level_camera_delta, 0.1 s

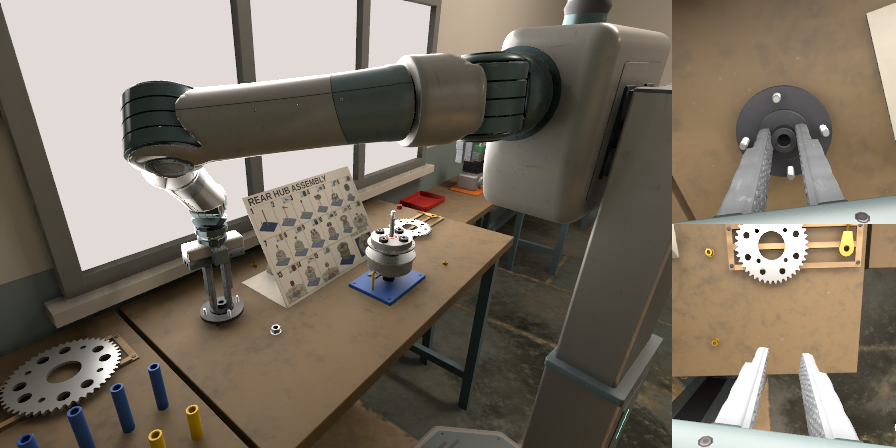R 412 282 1188, 0 100 0, 78 0 63, 33. L -276 535 760, 0 100 0, 78 0 62, 26. Base. Camera 579, 0 40 92, 100 -1 0

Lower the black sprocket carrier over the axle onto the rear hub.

R500500500 L501494500500500500474 B500500500
